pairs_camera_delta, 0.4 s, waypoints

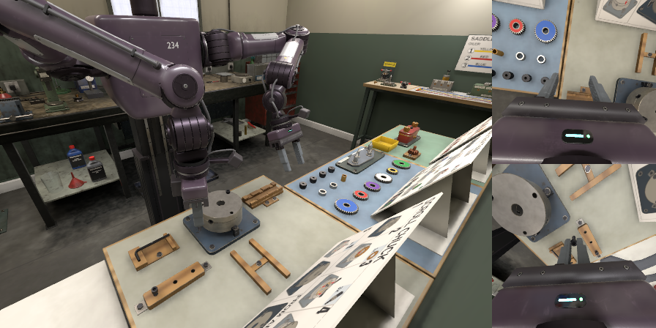R -108 122 534, -1 87 49, 23 48 -85, 11. L 154 0 755, 31 94 14, -73 33 -60, 60. Base. Camera 1375, 1 -87 -49

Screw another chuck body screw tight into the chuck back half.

R: position x=+46 y=-30 z=+52 rotation rx=+0.7 ry=-37.9 rz=-21.7 grip=-11 | L: position x=+1 y=+0 z=+0 | base forward=+0 left=+0 turn_left=+0.0
